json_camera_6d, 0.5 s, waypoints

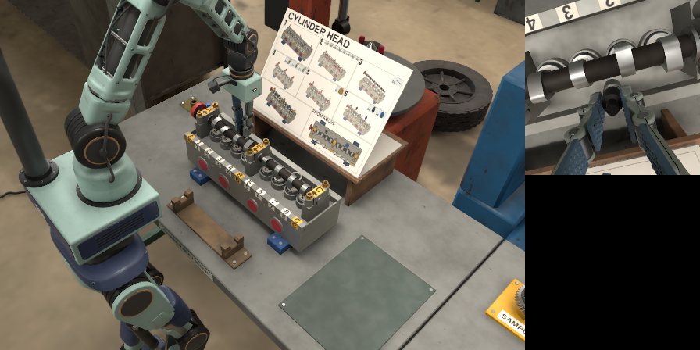R -55 -137 1469, 0 71 71, -68 -52 52, 22. Base. Camera 1120, 0 -70 -71
{"arm": {"position": [-0.055, -0.137, 1.469], "rotation": [-0.734, 0.479, -0.483, -0.680, -0.522, 0.516], "gripper": 0.022}, "base": [0.000, 0.000, 0.000]}

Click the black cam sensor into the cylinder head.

{"arm": {"position": [-0.055, -0.122, 1.485], "rotation": [-0.733, 0.480, -0.482, -0.680, -0.522, 0.516], "gripper": 0.000}, "base": [0.000, 0.000, 0.000]}
